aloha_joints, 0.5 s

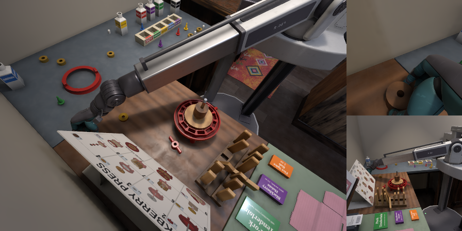R joints 46 74 319 -6 -31 46, 704 -638 19, 42 8 -91, 18 -98 -1, 27, tips 15 14 122, 15 76 123, 6 36 87, -9 31 79, -18 32 70. Torso joints 717. Base. Camera 868 -290 641, -53 -9 -85, -33 94 10
[0.795, 1.288, 0.319, -0.102, -0.535, 0.807, 0.29, 0.015, 0.014, 0.122, 0.015, 0.076, 0.123, 0.006, 0.036, 0.087, -0.009, 0.031, 0.079, -0.018, 0.032, 0.070, 0.717, 0.000, 0.000, 0.000]

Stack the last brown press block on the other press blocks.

[0.798, 1.310, 0.314, -0.071, -0.552, 0.752, 0.09, 0.016, 0.038, 0.117, 0.017, 0.051, 0.119, 0.006, 0.032, 0.079, -0.008, 0.030, 0.071, -0.016, 0.031, 0.062, 0.718, 0.000, 0.000, 0.000]
